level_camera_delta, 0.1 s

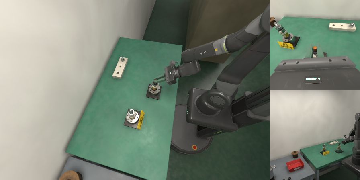R 99 673 436, -84 53 -1, -1 0 100, 12. Base. Camera 1683, -5 88 48, 100 6 0

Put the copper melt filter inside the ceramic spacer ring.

R499509500500500500488 B500500500
